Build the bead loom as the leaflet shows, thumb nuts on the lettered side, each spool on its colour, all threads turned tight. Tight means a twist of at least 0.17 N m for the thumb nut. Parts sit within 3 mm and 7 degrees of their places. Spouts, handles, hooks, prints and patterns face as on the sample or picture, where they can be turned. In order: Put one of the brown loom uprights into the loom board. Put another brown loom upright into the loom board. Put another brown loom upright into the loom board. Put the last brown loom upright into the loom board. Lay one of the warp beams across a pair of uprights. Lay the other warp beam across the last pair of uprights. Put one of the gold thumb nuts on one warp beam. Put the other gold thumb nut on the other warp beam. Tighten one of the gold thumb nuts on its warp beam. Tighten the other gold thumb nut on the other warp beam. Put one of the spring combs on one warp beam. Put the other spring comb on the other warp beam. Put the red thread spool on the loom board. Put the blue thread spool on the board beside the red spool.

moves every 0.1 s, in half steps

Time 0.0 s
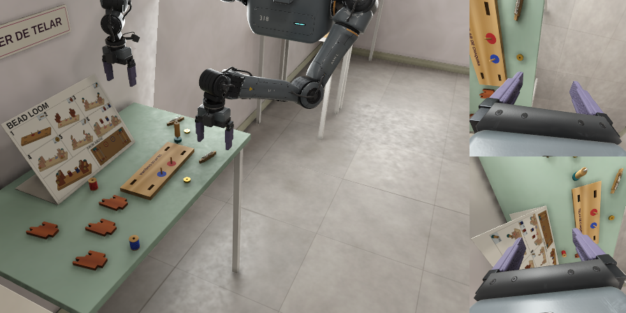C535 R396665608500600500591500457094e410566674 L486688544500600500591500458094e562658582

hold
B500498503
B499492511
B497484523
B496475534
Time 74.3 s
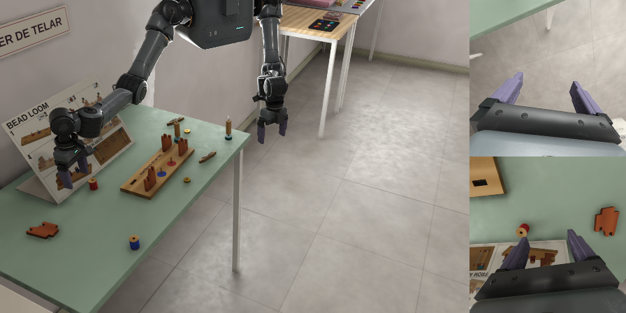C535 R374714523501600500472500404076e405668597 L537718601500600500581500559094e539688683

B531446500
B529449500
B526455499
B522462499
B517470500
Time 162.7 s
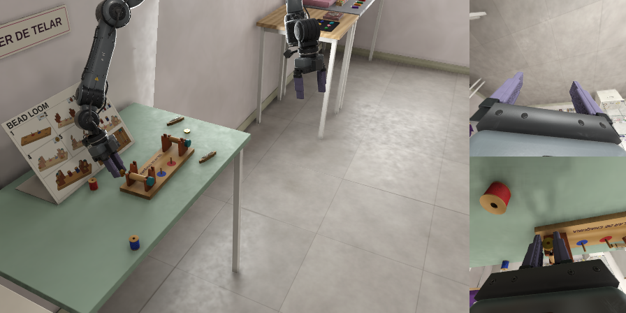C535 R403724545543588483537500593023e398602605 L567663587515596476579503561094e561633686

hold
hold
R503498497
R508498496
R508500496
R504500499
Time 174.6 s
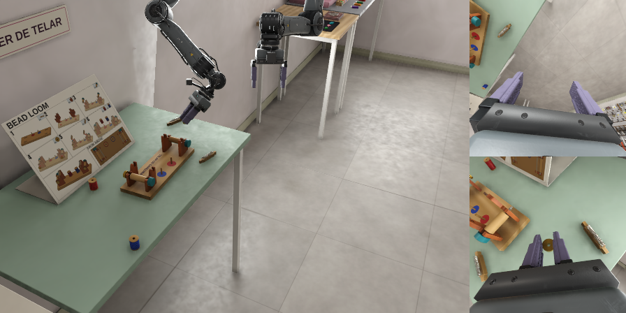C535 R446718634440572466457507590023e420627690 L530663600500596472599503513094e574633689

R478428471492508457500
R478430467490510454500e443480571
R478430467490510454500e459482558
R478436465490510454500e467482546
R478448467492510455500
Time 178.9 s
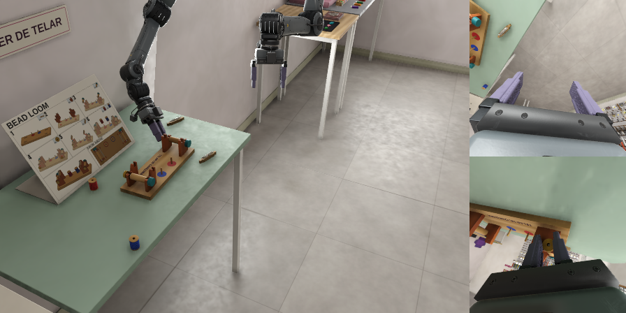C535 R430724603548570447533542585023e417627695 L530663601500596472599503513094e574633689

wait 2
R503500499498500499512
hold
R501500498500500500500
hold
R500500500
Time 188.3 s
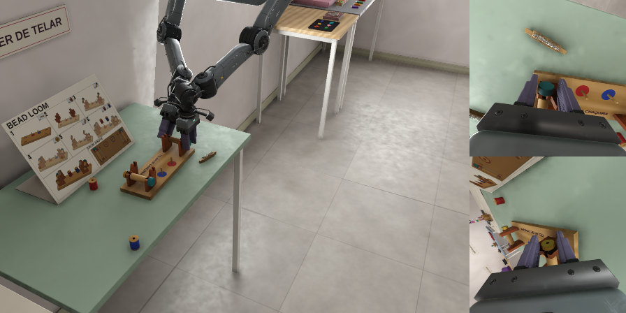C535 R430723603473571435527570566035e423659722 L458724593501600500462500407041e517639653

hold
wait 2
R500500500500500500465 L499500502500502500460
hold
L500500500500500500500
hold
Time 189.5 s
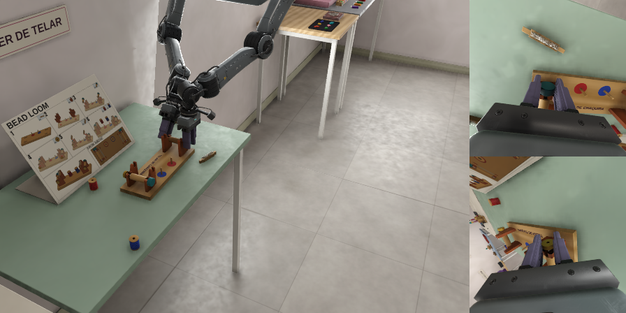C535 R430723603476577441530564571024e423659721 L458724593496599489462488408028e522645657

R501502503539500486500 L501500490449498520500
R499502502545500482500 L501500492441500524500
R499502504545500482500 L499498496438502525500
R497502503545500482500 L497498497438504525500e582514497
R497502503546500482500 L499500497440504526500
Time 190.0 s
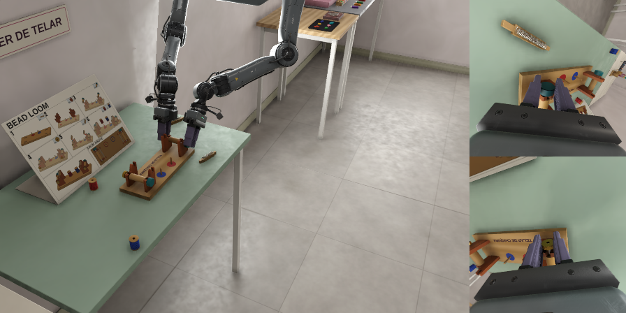C535 R430724604490596474536528589024e432653707 L457723592477579443471438427028e548656662

R499500502541500485500 L501500498446502521500
R501500503532502488500 L500500500457502515500
R501500503520502490512 L502500501470502508512
R501500503510500495500 L502500501486502504500
L502500501496502499500
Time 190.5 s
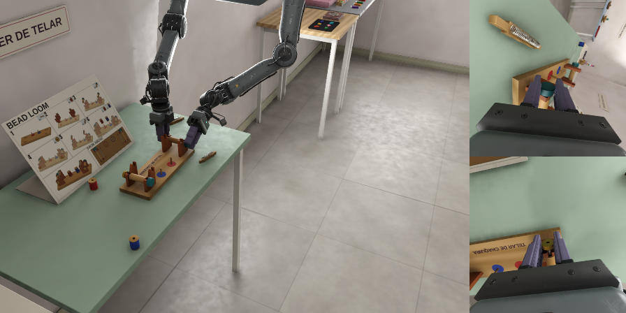C535 R431724605500600501538499593032e435638689 L457722592467550420482414453028e549657663

L502500501499502497500
R499500497494500504500 L501502503508502496500
R497500497483500507500 L500502500520500490500
R497502497471502511500 L500504500538500483500
R496502499462502517500 L499504502552500478500
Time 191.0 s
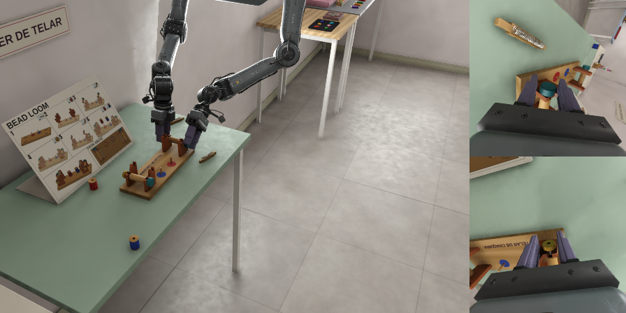C535 R430724604493599485538517591036e434647698 L457723592472569433474427437040e550657662

R501498498455500518500 L502502501560500474500
R501498498453498520500 L501500503562500475500
R499500497453498520500e462530572 L502502507562500475500
R499500496454500518500 L502502505562500473500
R501498496459500515500 L500500506557500475500
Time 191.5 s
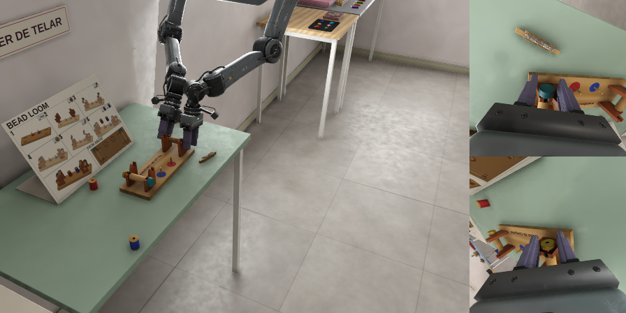C535 R430724604478583448531556577036e425658718 L458724592491597477463475410040e531651659

R499498497468500514500 L497498508545502482500
R498498499478500509464 L499498508527502488460
L502500505513500494500
hold
L501500498
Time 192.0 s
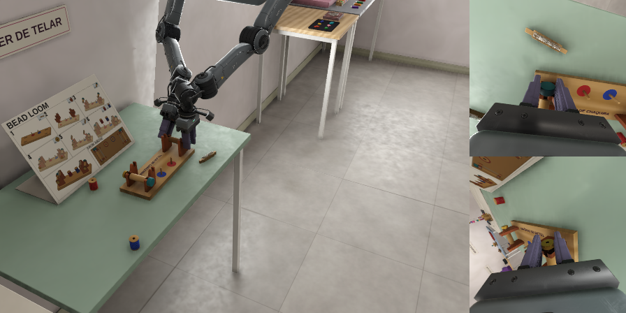C535 R430723603473571435527571565024e421658722 L458724593501600500461501408029e517638652

hold
hold
R500502500507500498500 L501500496492500504500
R501502503517500493500 L500500494478498509500
R501504503527500488500 L501502492462498517500
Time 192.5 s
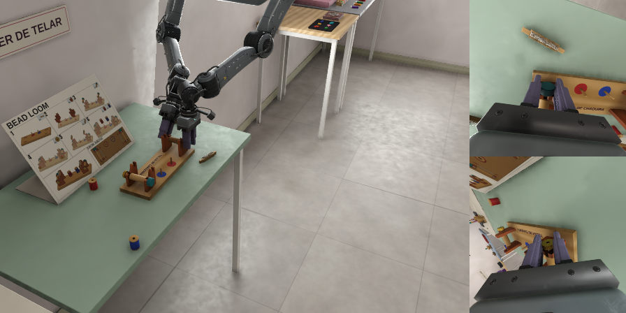C535 R430723603475575439529566570023e422658721 L458724593498600493461493408028e522643655

R501504503537500485500 L501500492448498522500
R499504502544500483500 L500498494441500524500e613558529
R499502504546500482500 L499498496438502525500
R499502504545502482500 L499500497438502525500
R499502504545502482500 L499500497440502526500
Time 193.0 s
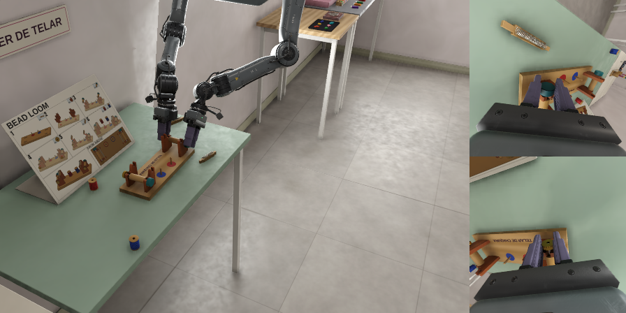C535 R430724604489596474536528589023e431653706 L457723592477579443471438427028e548656660

R501502503539500484500 L500498500446502521500
R501502503532500486500 L500498500456502517500
R501500503522502491512 L500498500469502510513
L500500500483502505500
R502500501503500499500
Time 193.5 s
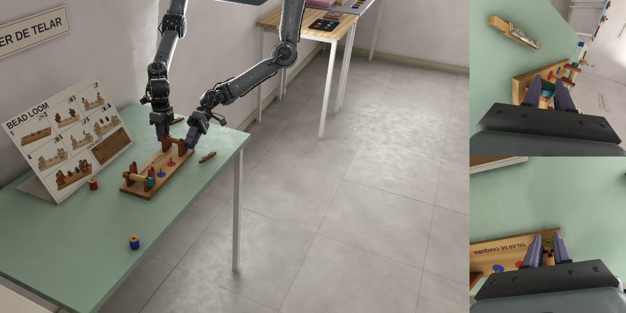C535 R431724605500600500538500592027e434638689 L457723592467550420482413454028e549656660

hold
R497498497492500504500 L500502500508502494500
R496500499483500507500 L502502501522500491500
R498502499473500512500 L501502503538500483500
R497500497462502517500 L499504504552500478500
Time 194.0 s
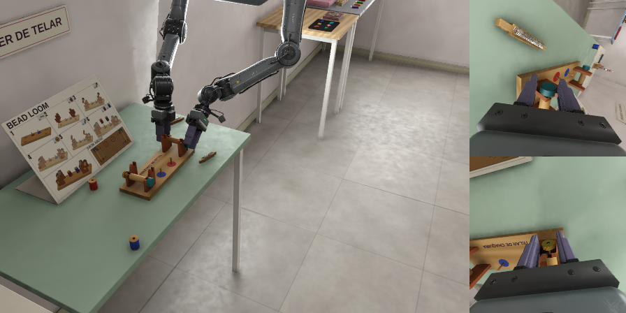C535 R430724604493599485538517591035e433646697 L457723592472569433473427437041e551655659

R499500497455500518500 L500502500559500476500
R499500497453500520500 L503500503562500475500
R501500496453500520500 L504502506562500473500
R499498496454500518500e459518556 L502502505562500473500
R499498497458498517500 L499500508557502477500
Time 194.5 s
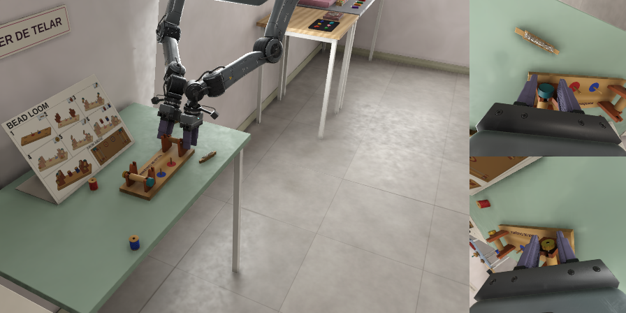C535 R430724603477580445531559574035e423657718 L458724592493598482463481409041e531650658

R500498500468498514500 L499500510545502482500
R501498498478500509465 L500500506528500486460
L499498502513500494500
hold
hold
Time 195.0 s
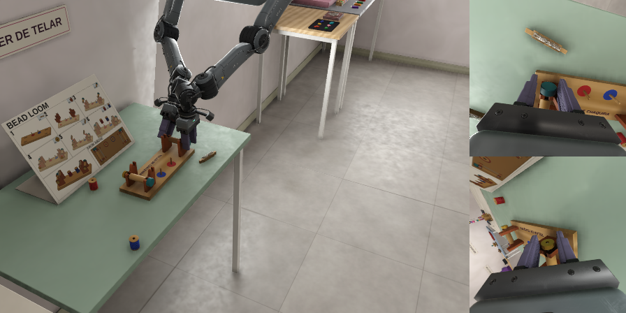C535 R430723603473571435527571566035e420658721 L458724593501600501461501408041e517637651

hold
hold
R499502502
hold
R499502502505500498500 L501500496492498504500
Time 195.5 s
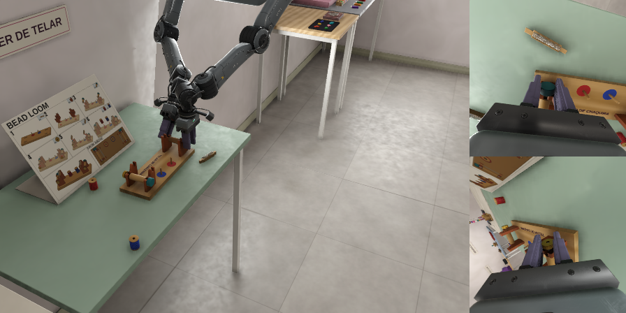C535 R430723603473571435527570566024e420658721 L458724593500600500461500408028e518637651

R499504502517500493500 L502500494478498509500
R501504503529500489500 L503500492461498516500
R499504504539500484500 L501500492449498520500e603574544
R499504504545502482500 L500500494441500524500e612552526
R496504505545502482500 L498498495438502525500
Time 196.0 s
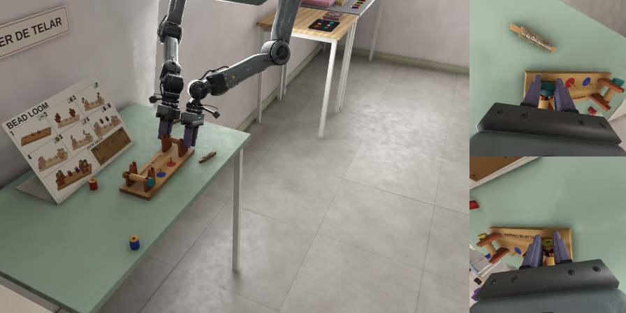C535 R431723603484591462535541584023e426656714 L457723592483589457467454418029e539654660

R497504503546500482500 L499498497438502525500
R496504505546500482500 L499500497440502526500
R499502504541502485500 L501500498446504521500
R501502504534502487500 L503498499454502516500
R501502504522500491512 L502498501469502510512
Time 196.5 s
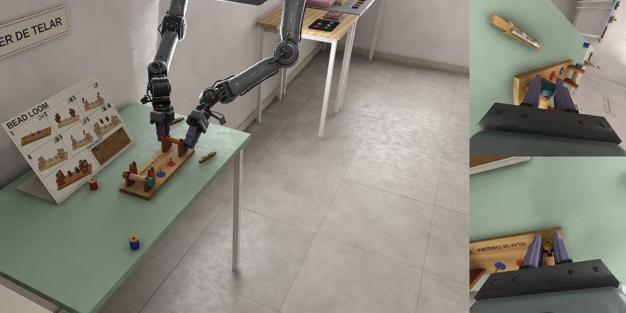C535 R431724604499600498538502592023e434641691 L457723592468553422481415450028e550654658

R501502504510500497500 L502500501486502504500
hold
hold
hold
hold
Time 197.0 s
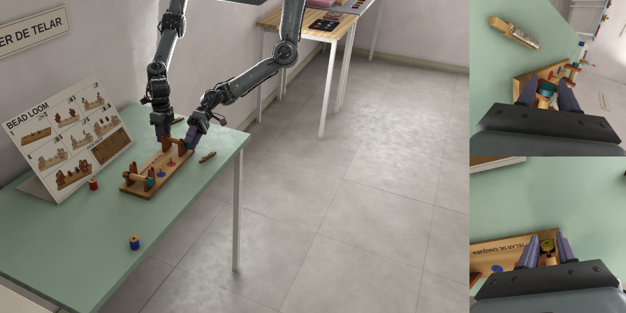C535 R431724605500600501538500592035e434637688 L457723592467551420481414453041e549654658

hold
hold
hold
R499500497490500505500 L500502500513500494500
R497500497478500509500 L501504503530500487500
R498502499466500513500 L501504504547500480500
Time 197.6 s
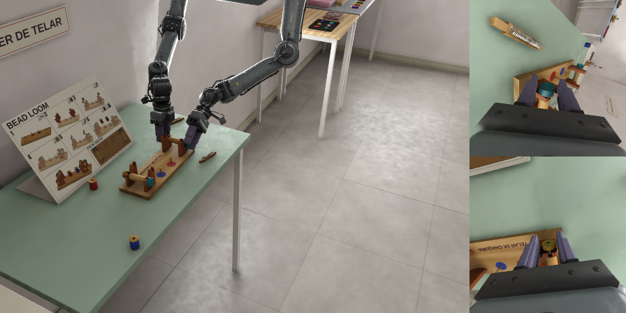C535 R430724604496600492538509592035e433643694 L457723592469560426477420444041e551654657

R497500497458500517500 L501504503557500475500
R499500497453500520500 L499500502560500474500
R501498496453500520500 L503502503562500475500
R503500499454498518500e457524563 L504504506562500473500
R499498496455498518500 L502502507562500475500
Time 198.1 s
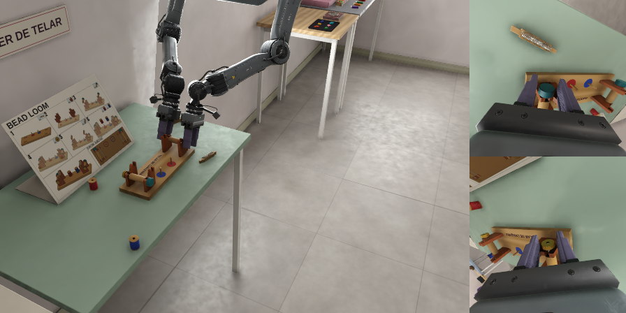C535 R430724603480585452533552579035e423656716 L458724592489595471464469412041e535651657

R499498497462500517500 L497498509551500480500
R499498497473500512465 L497498508537500485460e419426464
R500500500485500506500 L502498505520500490500e455452476
hold
hold
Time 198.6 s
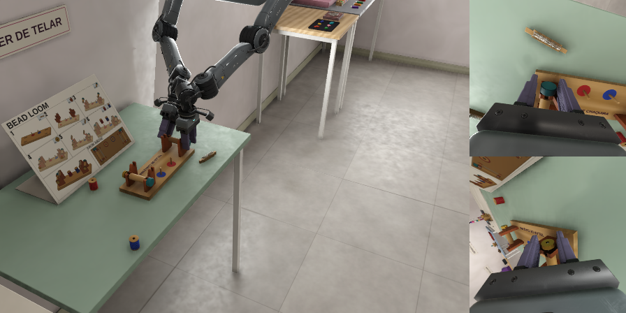C535 R430723603473571435527570566035e418657720 L458724593500600500462500408041e518637650

R500500500500500500500 L501500498500500500500
hold
L501500498497500501500
R499502502510500495500 L501502496485500506500
R499502502522500491500 L500502494470500513500
